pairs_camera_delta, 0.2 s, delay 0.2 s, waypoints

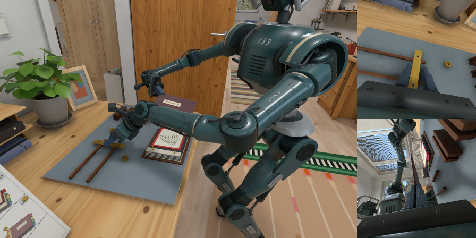R -81 -121 987, 46 52 -72, -17 85 50, 3. L -254 78 759, -72 51 46, 22 -47 86, 29. Base. Camera 1255, 3 -88 -48

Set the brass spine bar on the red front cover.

R: position x=+1 y=+0 z=+0 rotation rx=+0.2 ry=+0.0 rz=-0.3 grip=-3 | L: position x=+0 y=+5 z=+3 rotation rx=+0.1 ry=-0.1 rz=+0.9 | base forward=+0 left=+0 turn_left=+0.0
